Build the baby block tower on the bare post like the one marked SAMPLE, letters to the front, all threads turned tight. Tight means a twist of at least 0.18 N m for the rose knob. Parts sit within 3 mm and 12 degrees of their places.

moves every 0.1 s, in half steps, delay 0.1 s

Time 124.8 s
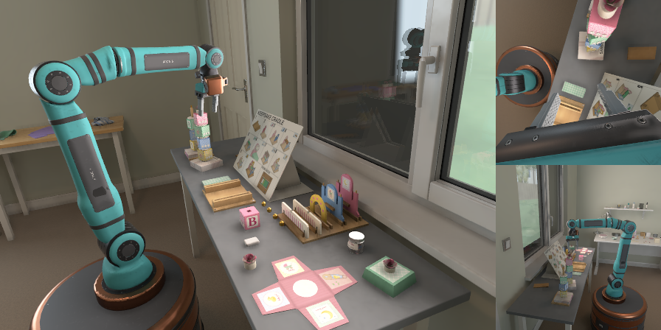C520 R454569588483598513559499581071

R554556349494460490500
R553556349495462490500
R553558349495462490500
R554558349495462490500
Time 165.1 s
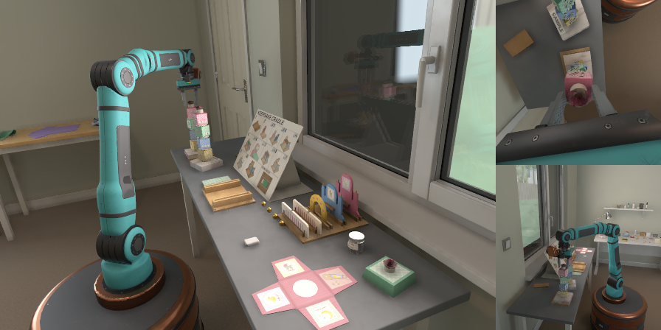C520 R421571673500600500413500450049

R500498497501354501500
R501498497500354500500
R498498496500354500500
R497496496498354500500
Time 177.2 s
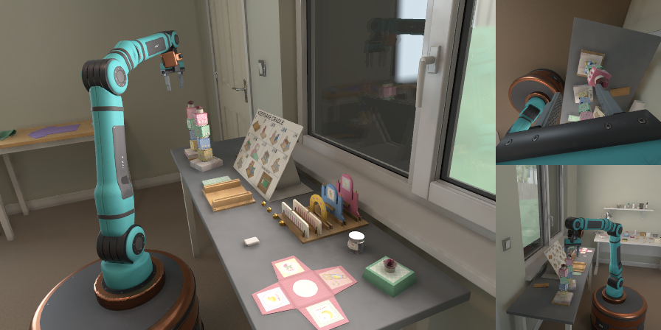C520 R405549667500600500572500569062

hold
hold
hold
hold
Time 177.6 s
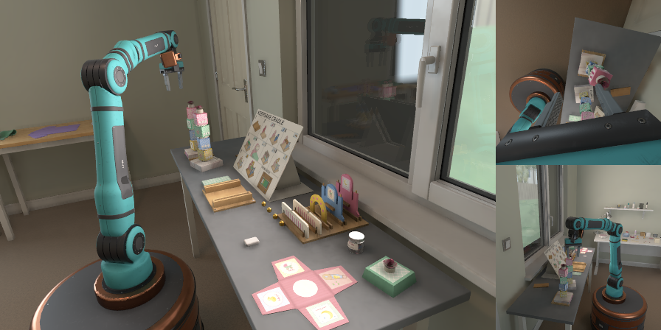C520 R405549667500600500572500569062

hold
hold
hold
hold
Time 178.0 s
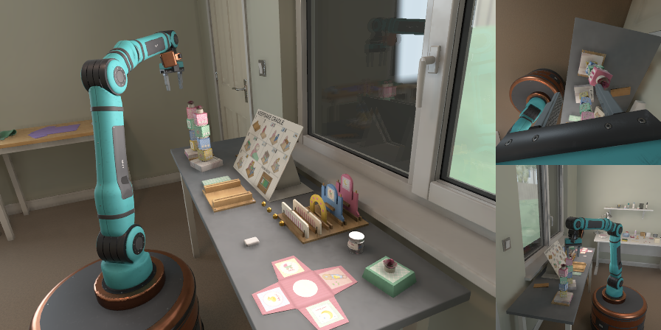C520 R404549667500600500572500569062

done
